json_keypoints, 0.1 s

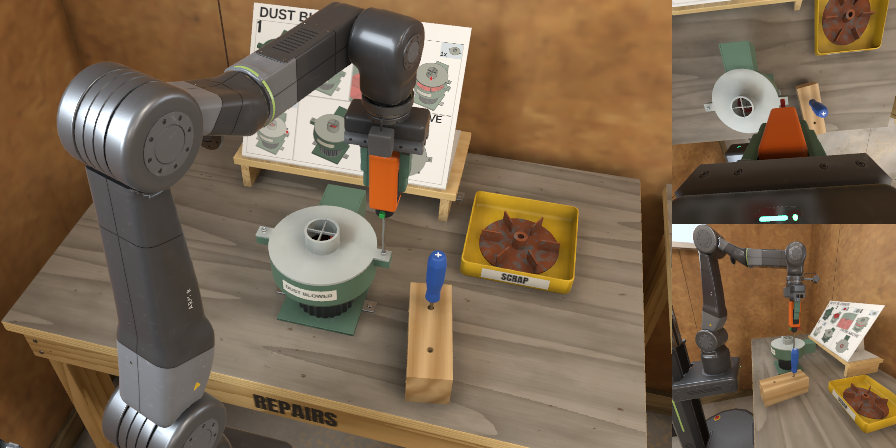R 448 -197 309, 0 0 -100, 0 -100 0, 42. Base. Camera -324 -365 997, 68 22 -70, 28 -96 -3
{"arm": {"points": [448.6, -196.6, 428.8, 448.4, -166.3, 308.7, 448.3, -228.1, 309.0]}, "base": [0.0, 0.0, 0.000]}

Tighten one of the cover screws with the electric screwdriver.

{"arm": {"points": [449.0, -196.9, 420.6, 448.2, -171.0, 300.6, 448.2, -222.8, 300.6]}, "base": [0.0, 0.1, 0.000]}
